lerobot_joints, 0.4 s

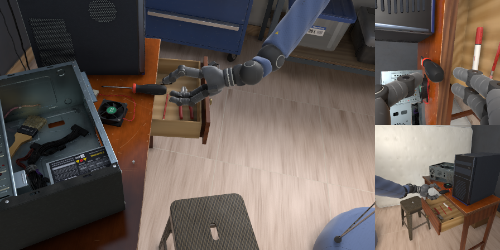R joints 91 108 -131 120 27 -44 -98, 552 -829 708, 77 -54 -34, -28 20 -94, 50, tips 0 -37 177, 15 36 178, -15 36 178. Torso joints 490. Camera 1034 -144 1470, -42 -51 -75, -82 56 8
{"j1.pos": 91.2, "j2.pos": 108.3, "j3.pos": -131.5, "j4.pos": 120.0, "j5.pos": 26.7, "j6.pos": -43.8, "j7.pos": -98.4, "grip.pos": 33, "thumb_x.pos": 0.0, "thumb_y.pos": -37.0, "thumb_z.pos": 176.8, "index_x.pos": 15.2, "index_y.pos": 35.9, "index_z.pos": 178.1, "middle_x.pos": -15.2, "middle_y.pos": 35.8, "middle_z.pos": 178.2, "t1.pos": 490.3}

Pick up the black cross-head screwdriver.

{"j1.pos": 85.5, "j2.pos": 105.9, "j3.pos": -126.7, "j4.pos": 117.9, "j5.pos": 26.2, "j6.pos": -43.6, "j7.pos": -94.9, "grip.pos": 33, "thumb_x.pos": 0.0, "thumb_y.pos": -37.0, "thumb_z.pos": 176.8, "index_x.pos": 15.2, "index_y.pos": 35.7, "index_z.pos": 178.1, "middle_x.pos": -15.2, "middle_y.pos": 35.9, "middle_z.pos": 178.2, "t1.pos": 490.1}
